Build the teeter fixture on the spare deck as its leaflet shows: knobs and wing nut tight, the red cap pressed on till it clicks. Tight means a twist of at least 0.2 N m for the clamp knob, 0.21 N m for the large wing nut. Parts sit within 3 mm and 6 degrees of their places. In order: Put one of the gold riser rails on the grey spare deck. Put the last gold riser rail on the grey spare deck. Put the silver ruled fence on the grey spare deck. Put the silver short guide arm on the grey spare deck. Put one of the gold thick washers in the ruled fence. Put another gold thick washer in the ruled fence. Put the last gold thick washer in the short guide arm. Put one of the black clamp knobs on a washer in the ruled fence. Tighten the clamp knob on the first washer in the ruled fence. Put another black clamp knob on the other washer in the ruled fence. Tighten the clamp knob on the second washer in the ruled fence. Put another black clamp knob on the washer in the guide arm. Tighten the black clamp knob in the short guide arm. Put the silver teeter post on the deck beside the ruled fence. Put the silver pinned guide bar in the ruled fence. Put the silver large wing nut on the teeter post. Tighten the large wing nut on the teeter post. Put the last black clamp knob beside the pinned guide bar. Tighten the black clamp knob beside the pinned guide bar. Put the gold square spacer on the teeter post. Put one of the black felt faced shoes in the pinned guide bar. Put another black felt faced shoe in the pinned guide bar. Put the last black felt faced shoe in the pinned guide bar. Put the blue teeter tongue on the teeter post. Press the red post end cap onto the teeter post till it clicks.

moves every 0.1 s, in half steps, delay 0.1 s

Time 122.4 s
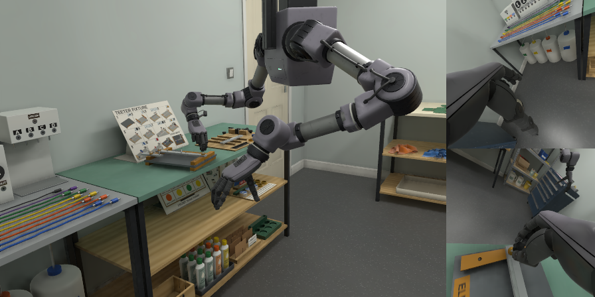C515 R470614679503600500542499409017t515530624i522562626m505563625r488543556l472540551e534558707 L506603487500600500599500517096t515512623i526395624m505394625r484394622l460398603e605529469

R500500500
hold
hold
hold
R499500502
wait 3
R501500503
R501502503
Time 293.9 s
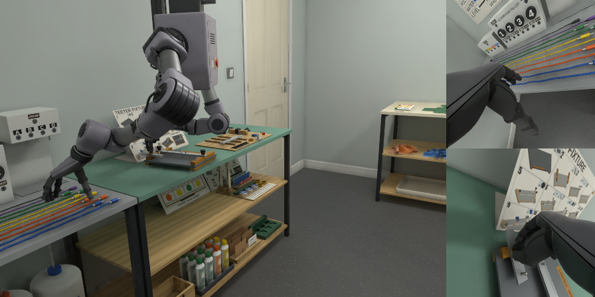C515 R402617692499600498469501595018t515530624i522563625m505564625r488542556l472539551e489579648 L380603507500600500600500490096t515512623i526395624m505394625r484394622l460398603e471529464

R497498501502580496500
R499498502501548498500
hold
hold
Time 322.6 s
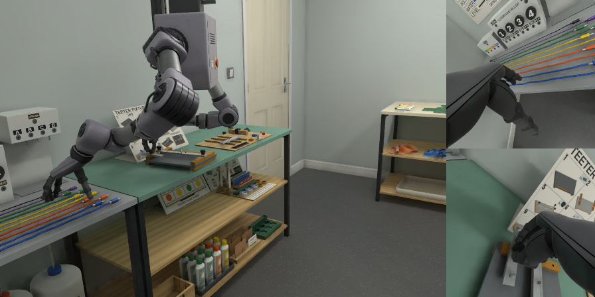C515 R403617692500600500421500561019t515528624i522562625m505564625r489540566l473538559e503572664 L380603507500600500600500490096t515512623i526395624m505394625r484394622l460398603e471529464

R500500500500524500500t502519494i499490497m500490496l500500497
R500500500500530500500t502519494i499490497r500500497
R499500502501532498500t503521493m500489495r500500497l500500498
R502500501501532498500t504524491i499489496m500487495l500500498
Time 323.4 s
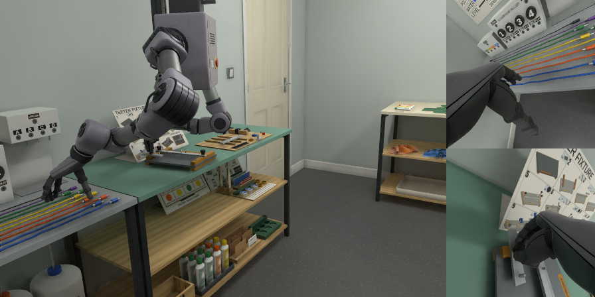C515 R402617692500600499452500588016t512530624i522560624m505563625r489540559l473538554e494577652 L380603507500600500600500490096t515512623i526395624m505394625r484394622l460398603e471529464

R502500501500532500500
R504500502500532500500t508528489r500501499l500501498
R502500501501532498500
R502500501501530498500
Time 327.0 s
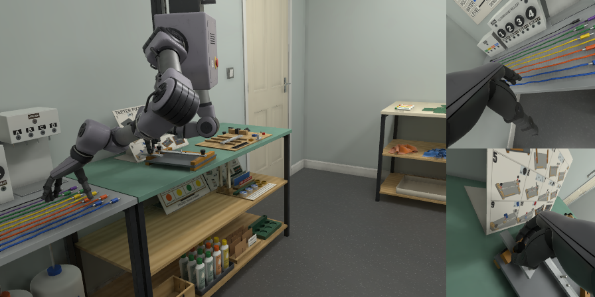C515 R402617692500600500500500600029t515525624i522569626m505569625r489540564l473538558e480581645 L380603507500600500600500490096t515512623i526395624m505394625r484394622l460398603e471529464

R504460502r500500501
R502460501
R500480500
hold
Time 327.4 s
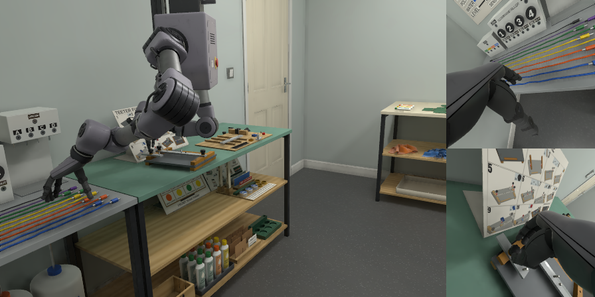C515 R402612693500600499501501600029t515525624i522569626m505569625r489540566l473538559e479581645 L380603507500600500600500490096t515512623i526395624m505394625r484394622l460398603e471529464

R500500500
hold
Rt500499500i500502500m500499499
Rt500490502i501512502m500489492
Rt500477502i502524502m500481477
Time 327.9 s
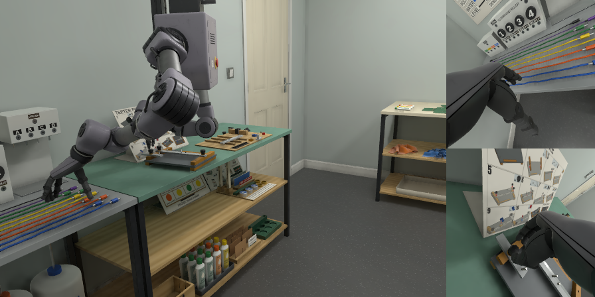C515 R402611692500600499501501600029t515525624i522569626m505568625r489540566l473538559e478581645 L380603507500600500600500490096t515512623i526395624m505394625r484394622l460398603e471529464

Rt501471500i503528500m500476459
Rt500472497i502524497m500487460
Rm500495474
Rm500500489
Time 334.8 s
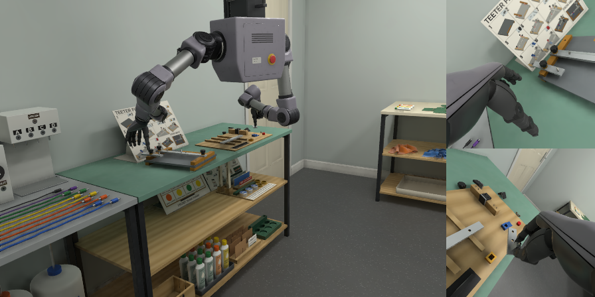C515 R543606784500600500530500595000t514536624i521556626m505543567r489540560l473538555e577581695 L401603657500600500563500422096t515512623i526395624m505394625r484394622l460398603e435529562

R466492474500442500500m500500497r500501498l500501498
R471500476499450502500
R476500481499458502500m500501498r500501498l500501498
R480500485499464502500
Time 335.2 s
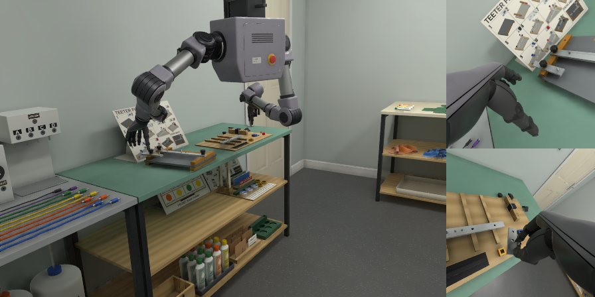C515 R536603779501600499490501600000t514536624i521556626m505543564r488541557l473538553e578580689 L401603657500600500563500422096t515512623i526395624m505394625r484394622l460398603e435529562

R484500486499472502500
R492500494499484502500m500501499r500501499l500501499
R496502498
hold
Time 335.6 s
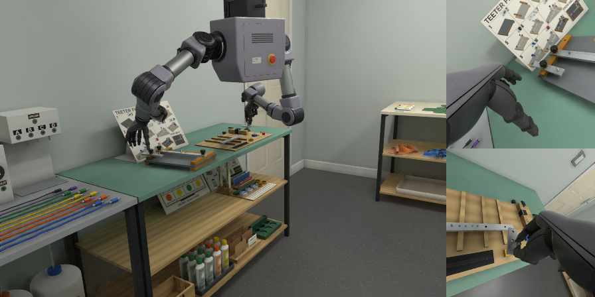C515 R534603777500600499473501596000t514536624i521556626m505545563r488542556l472539551e581580688 L401603657500600500563500422096t515512623i526395624m505394625r484394622l460398603e435529562

hold
B500501501
B498506507
B493515518
B487526530
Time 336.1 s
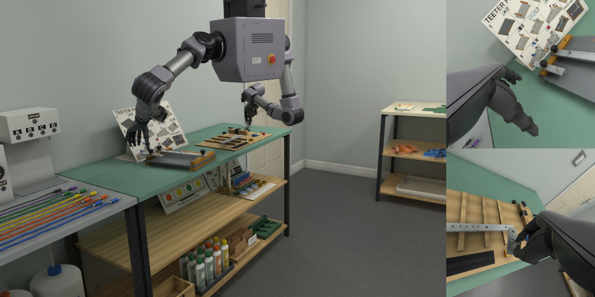C515 R532603777500600499473501596000t514536624i521556626m505545563r488543555l472540551e580580688 L401603656500600500564500423096t515512623i526395624m505394625r484394622l460398603e435529561

B482537542
B478545552
B474551561
B472555565
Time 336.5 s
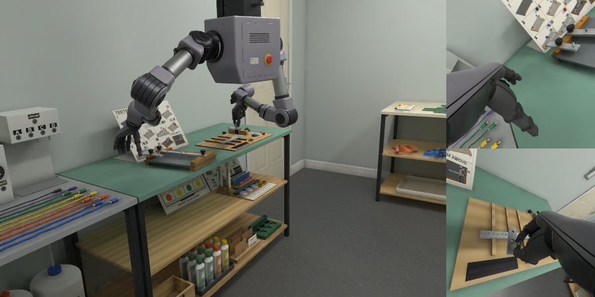C515 R511603761500600499462501592000t514536624i521556626m505545563r488543555l472540551e570580679 L395603626500600500572500431096t515512623i526395624m505394625r484394622l460398603e441529535

B470558569
B471558569
Rt504510497l500501500 B471556567
B473553563
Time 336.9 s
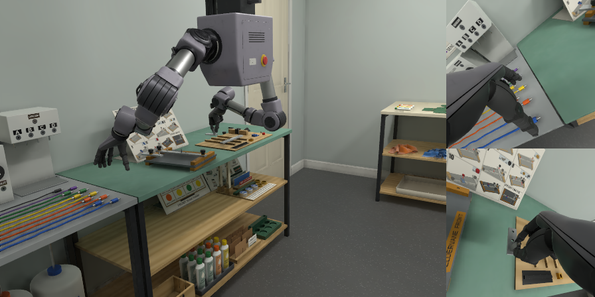C515 R481604730501600499444501583000t514536624i521556626m505545563r488543555l472540551e554580662 L394603574500600500585500447096t515512623i526395624m505394625r484394622l460398603e457529495

B476547556
B481538546
B485530536
B491520524
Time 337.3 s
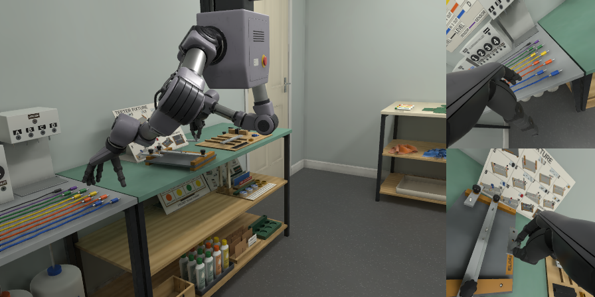C515 R460604699501600499431501572001t516535624i521557626m505545563r488543555l472541551e544580644 L401603531500600500593500462096t515512623i526395624m505394625r484394622l460398603e476529464

B496509511
hold
hold
hold
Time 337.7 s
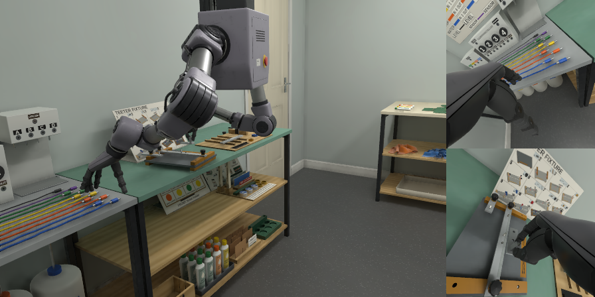C515 R456604691501600499428501569001t516535624i521557626m505545563r488543555l472541551e542580640 L404603521500600500594500466096t515512623i526395624m505394625r484394622l460398603e483529457

hold
hold
hold
R491516490500500504500
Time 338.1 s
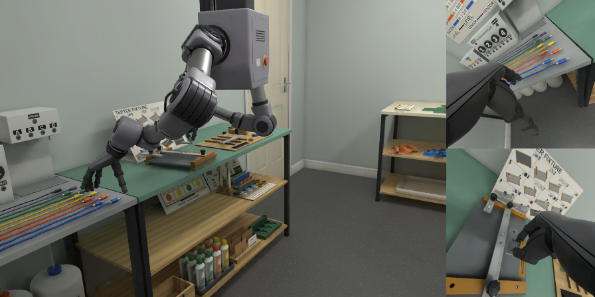C515 R456604692501600499428501569001t516535624i521557626m505545563r488543555l472541551e542580640 L404603521500600500594500466096t515512623i526395624m505394625r484394622l460398603e482529457

R482532481500500509500
R486536483
R496526494500500504500
R500512500
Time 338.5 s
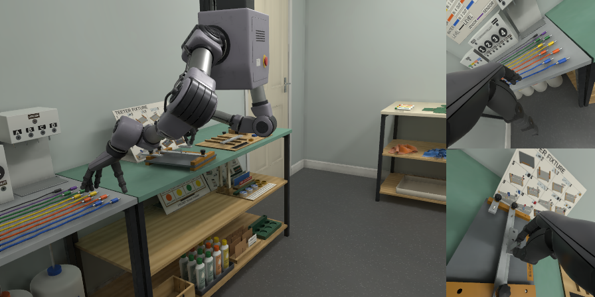C515 R453609689497600499428499569001t516535624i521557626m505545563r488543555l472541551e542580635 L404603521500600500594500466096t515512623i526395624m505394625r484394622l460398603e482529457

R500504500
hold
hold
hold
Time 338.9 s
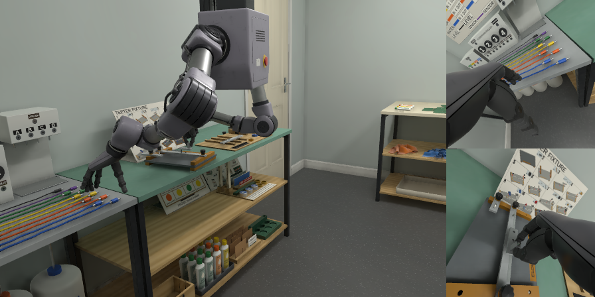C515 R453611689496600499428498569001t516535624i521557626m505545563r488543555l472541551e543579634 L404603521500600500594500466096t515512623i526395624m505394625r484394622l460398603e482529457

hold
hold
R501498503
hold
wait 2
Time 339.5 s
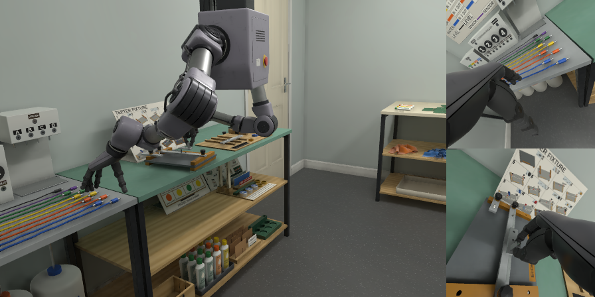C515 R453610689496600499428497569001t516535624i521557626m505545563r488543555l472541551e543579635 L404603521500600500594500466096t515512623i526395624m505394625r484394622l460398603e482529457

hold
R498502499
R498504499t502511497
R498508499
R500510500
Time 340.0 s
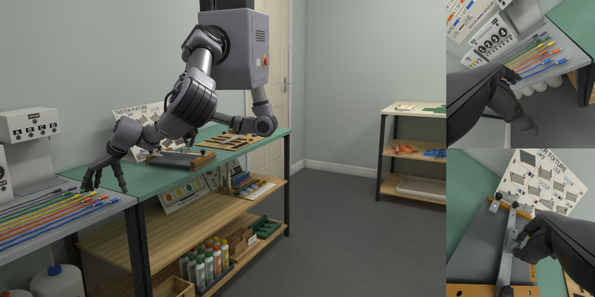C515 R453611689496600499428498569001t515535624i521557626m505545563r488543555l472541551e543579634 L404603521500600500594500466096t515512623i526395624m505394625r484394622l460398603e482529457

R500510500
R500512500
R500512500
R500512500
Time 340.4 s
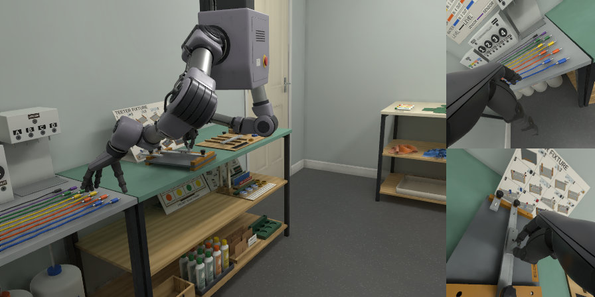C515 R453614689496600499428498569000t515535624i521557626m505545563r488543555l472541551e543579634 L404603521500600500594500466096t515512623i526395624m505394625r484394622l460398603e482529457

R500510500
R500512500
R500510500
R500506500
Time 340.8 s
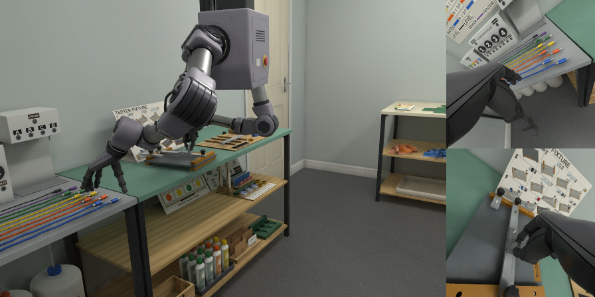C515 R453616689496600499428498569000t515535624i521556626m505545563r488543555l472541551e543579634 L404603521500600500594500466096t515512623i526395624m505394625r484394622l460398603e482529457

R500500500
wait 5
Rt501507498i499493498
Rt500502500i500498500
Rt500499500i500501500
hold
Rt500499499i500501499
hold
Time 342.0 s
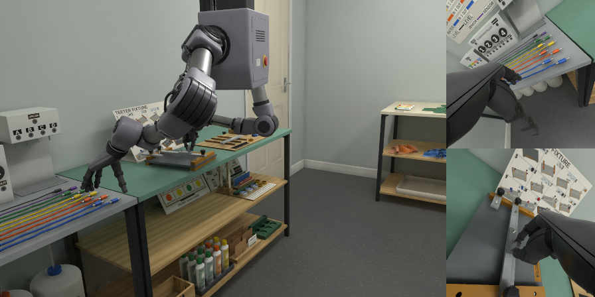C515 R453616689496600499428498569003t515534625i521558626m505545563r488543555l472541551e543579634 L404603521500600500594500466096t515512623i526395624m505394625r484394622l460398603e482529457

Rt500496500i500504500
Rt501495500i501506500m500499504r500499504l500499503
Rt500496500i500504500m500498507r500499505l501498505
Rt500499500m500498507r500500506l501497505
R499496502m500500507r500499506l500498505
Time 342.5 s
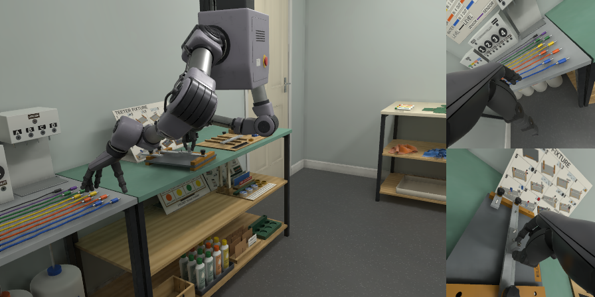C515 R453616689496600499428498569009t515529624i522563625m505544566r488542558l472539553e543579634 L404603521500600500594500466096t515512623i526395624m505394625r484394622l460398603e482529457

R499484502m500500505l500499504
R500470500r500498504
R500458500501500498500
R500458500m500500501
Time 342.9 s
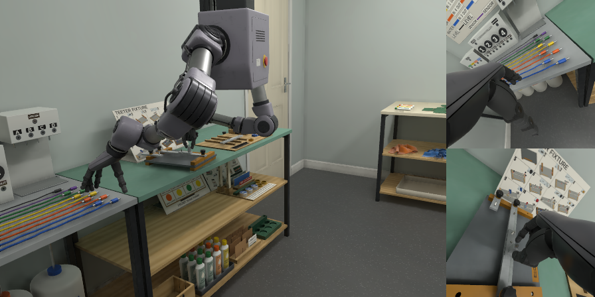C515 R453613689496600499428497569008t515530624i522563625m505543573r489541564l473537559e543579635 L404603521500600500594500466096t515512623i526395624m505394625r484394622l460398603e482529457

R500474500
hold
hold
hold
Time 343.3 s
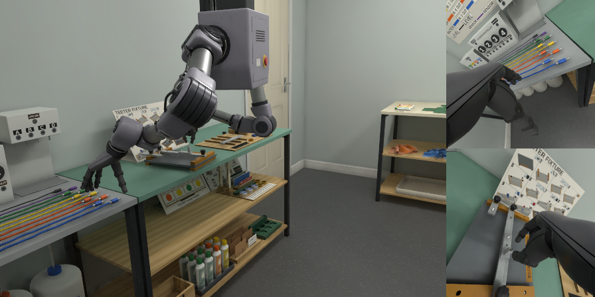C515 R453607689496600500428498569008t515530624i522563625m505543574r489540566l473537559e541580635 L404603521500600500594500466096t515512623i526395624m505394625r484394622l460398603e482529457

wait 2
Rt500498501i500504501m500500502
Rt500488503i501515503m500502516
Rt500473502i503530502m500518538
Rt500464499i503534499m500549547
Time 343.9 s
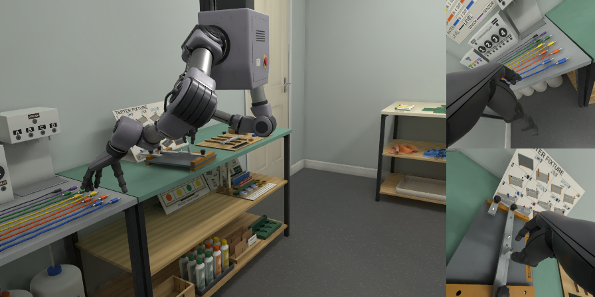C515 R453607689496600500428498569019t515523626i523572628m505543584r489540566l473537559e541580635 L404603521500600500594500466096t515512623i526395624m505394625r484394622l460398603e482529457

Rt500469496i503525497m500558534
Ri502515496m500542513
Rm500523501
hold
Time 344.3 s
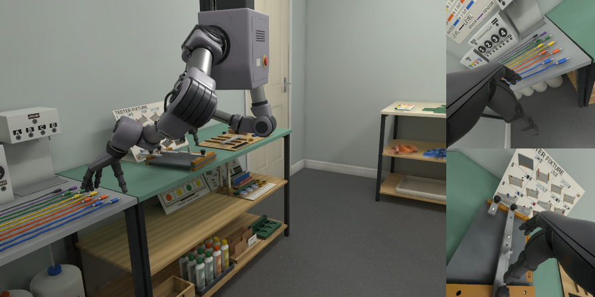C515 R453607689496600500428498569096t515489623i526602625m505600625r489540566l473537559e541580635 L404603521500600500594500466096t515512623i526395624m505394625r484394622l460398603e482529457

Rt501500500i500501500m500499500
R512498518500496500500t500504501i500497500m500492500
R531496544501492498500t500507501i499493500m500488500
R544494565502488496500t500510501i499491500m500489500
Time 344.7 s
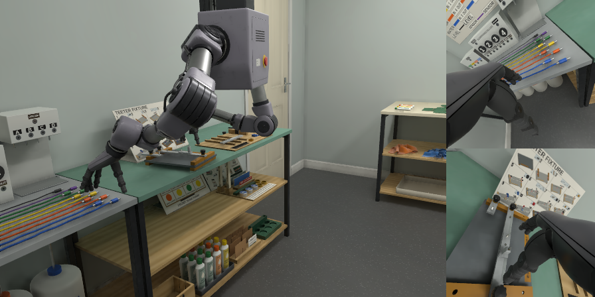C515 R455607692496600500426498568095t515490624i525601626m505599625r489540566l473537559e543579638 L404602521500600500594500466096t515512623i526395624m505394625r484394622l460398603e482529457

R548496571502486496500t500511501i499490500m500489500
R542498564501488498500t500511500i499490500m500489500
R539498556501490498500t500511500i499489500m500489500
R531498544499492497500t500511500i499489500m500489500
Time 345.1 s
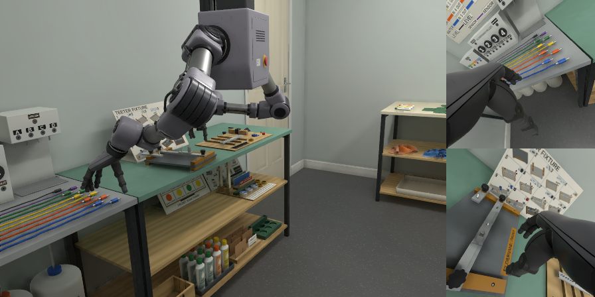C515 R464606706499600501420499561069t515503625i524588626m505586625r489540566l473537559e563566670 L404603521500600500594500466096t515512623i526395624m505394625r484394622l460398603e482529457

R525500537501492498500t500511500i499489500m500489500
R514500523t500511500i499489500m500493500
R506500507t500510500i500495500m500495500
Rt500509500i500495500m500496500
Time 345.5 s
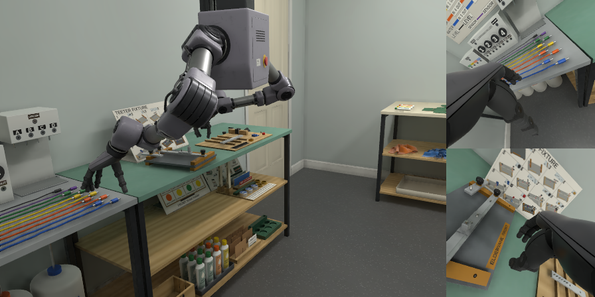C515 R469606713500600501418500557043t515516624i523575626m505574625r489540566l473537559e570548691 L405603521500600500594500466096t515512623i526395624m505394625r484394622l460398603e482529457

R500500500t500501500
Rt500499500i500499500m500499500
Rt500501500i500498500m500499500
Rt500504499i500498499m500498499 B499497500
Rt500501500i500499500m500499500 B498489500
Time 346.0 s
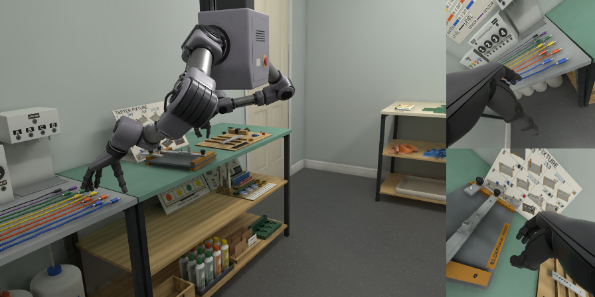C515 R469606713500600501418500557036t515520625i523572626m505571625r489540566l473537559e571547691 L404603521500600500594500466096t515512623i526395624m505394625r484394622l460398603e482529457

Rt500501500m500501500 B497478500
Rt500501500m500501500 B496467500
B494458500
Rt500501500 B492450499
